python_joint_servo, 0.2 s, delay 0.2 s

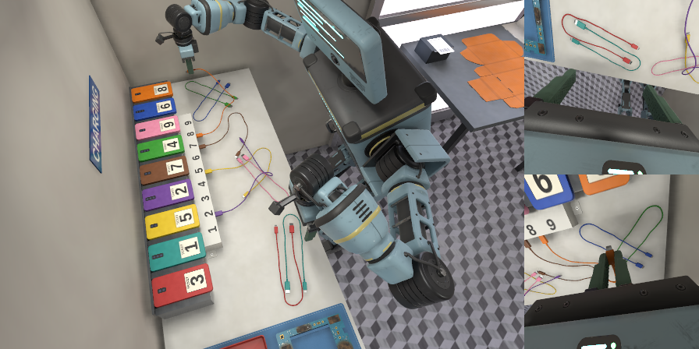R joints 126 59 -85 79 93 -103 21, 549 -444 1039, 1 1 -100, -1 -100 -1, 11. L joints 137 66 -82 126 113 -107 63, 367 298 1093, 1 1 -100, -2 -100 -1, 110. Torso joints 408. Base. Camera 566 595 1857, -15 -51 -85, -96 29 0
right.servo_j([2.198, 1.032, -1.488, 1.380, 1.620, -1.793, 0.366])
right.gripper.move(0.011)
left.servo_j([2.394, 1.155, -1.423, 2.195, 1.969, -1.870, 1.093])
left.gripper.move(0.110)
torso.move(0.408)
base.move(0.000, 0.000, 0.000)

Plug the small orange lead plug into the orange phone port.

right.servo_j([2.106, 1.002, -1.497, 1.313, 1.583, -1.699, 0.321])
right.gripper.move(0.000)
left.servo_j([2.393, 1.155, -1.423, 2.194, 1.968, -1.870, 1.092])
